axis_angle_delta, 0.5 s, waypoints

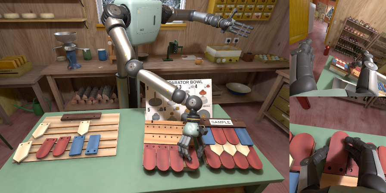R 762 -331 84, 41 -47 -78, -52 -82 23, 42, tips 0 -33 145, 23 27 147, 0 27 146, -23 35 147. L 626 265 542, 84 -54 -7, -50 -81 30, 126, tips 0 76 145, 23 -74 147, 0 -74 147, -23 -74 147. Base. Camera 902 -771 654, -60 59 -54, 70 72 0

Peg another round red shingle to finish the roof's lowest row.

right position: -0.1 0.0 -0.1; gripper: 2.8; thumb: 0.0 0.4 0.0; index: 0.0 -0.1 0.0; middle: 0.0 0.0 0.0; ring: 0.0 -0.6 -0.1
left position: 0.0 0.0 0.0; rotation: 0.52 -0.85 -0.08 0.1; index: 0.0 0.0 0.0; middle: 0.0 0.0 0.0; ring: 0.0 0.0 0.0
base: -0.1 -0.1 0.0
